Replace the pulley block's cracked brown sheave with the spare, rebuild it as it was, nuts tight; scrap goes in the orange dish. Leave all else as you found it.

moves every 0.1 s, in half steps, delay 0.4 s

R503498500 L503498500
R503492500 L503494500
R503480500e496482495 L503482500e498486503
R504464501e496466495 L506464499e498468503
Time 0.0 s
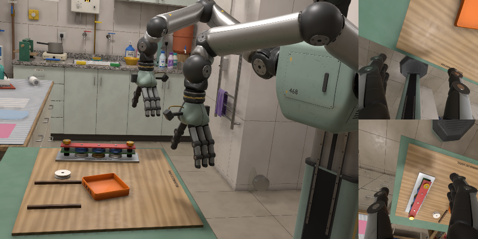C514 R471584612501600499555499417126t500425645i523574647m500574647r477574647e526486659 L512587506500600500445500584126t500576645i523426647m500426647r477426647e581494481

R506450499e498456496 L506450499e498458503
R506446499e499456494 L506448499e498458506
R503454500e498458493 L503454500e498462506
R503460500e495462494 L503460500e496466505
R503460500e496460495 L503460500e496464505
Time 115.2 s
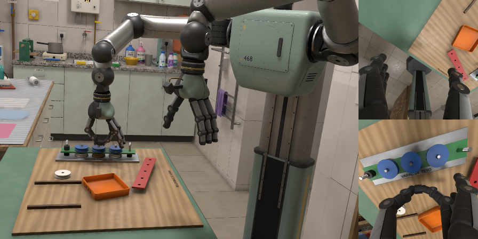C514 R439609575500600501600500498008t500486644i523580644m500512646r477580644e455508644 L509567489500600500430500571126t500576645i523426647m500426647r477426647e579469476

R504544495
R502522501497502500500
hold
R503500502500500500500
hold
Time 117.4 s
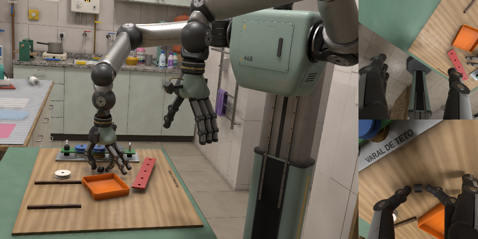C514 R443625559500600500598500479031t500475645i523595635m500524647r477595635e454517624 L509567489500600500430500571126t500576645i523426647m500426647r477426647e579469476

R503492500500426500500e499484492
R504494501500406500500e499484489
R504496501502400501500
R506498499502398501500
R506500499500398500500
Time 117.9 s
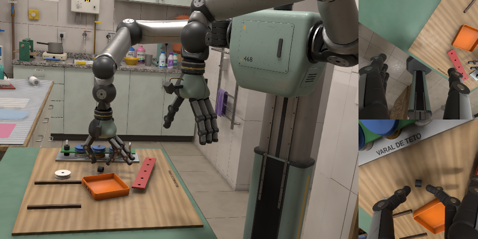C514 R443620559500600500600500498032t500474645i523603629m500524647r477603629e453513625 L509567489500600500430500571126t500576645i523426647m500426647r477426647e579470477

R503500500500400500500
R502500501500416500500
R503500500500434500500e498486483
R504500501502464501500
R503498500500488500500
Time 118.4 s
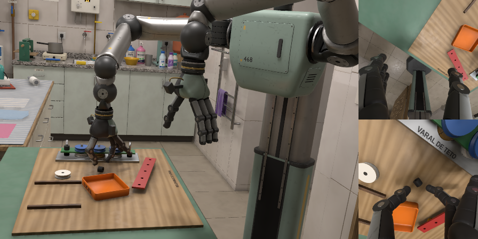C514 R444619559500600500562500579032t500474645i523603629m500524647r477603629e453509623 L509566489500600500430500571126t500576645i523426647m500426647r477426647e579470477

R504498501500498500500
hold
R503498500500500503500
R503498500507500513500
R506498499513500525500
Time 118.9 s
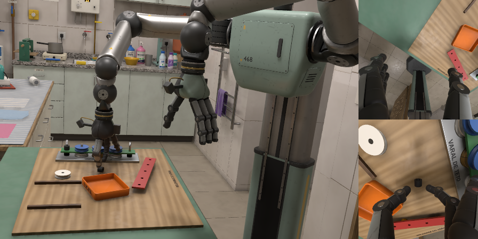C514 R444620559500600500517500599032t500474645i523603629m500524647r477603629e453506621 L509567489500600500430500571126t500576645i523426647m500426647r477426647e579470477

R507500498516500532500
R507500498516500535500
R506500499516498535500
R506500499516498532500
R506500499516500532500
